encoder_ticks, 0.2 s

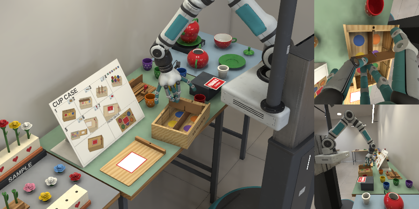R joints -30 35 113 1 50 -115, 411 208 124, -27 -14 -95, -79 59 14, 3, tips 0 -8 147, 89 -29 145, -2 9 149, -11 1 145, -89 -29 145. Torso joints 753. Base. Camera -849 1550 1435, 58 -56 -59, -70 -71 -1
1706,2448,3331,2060,2614,738,3,0,-8,147,89,-29,145,-2,9,149,-11,1,145,-89,-29,145,753,0,0,2048

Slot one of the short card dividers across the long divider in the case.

1706,2461,3328,2060,2603,737,0,2,0,143,89,-29,145,-3,2,146,-4,-5,140,-89,-29,145,753,0,0,2048
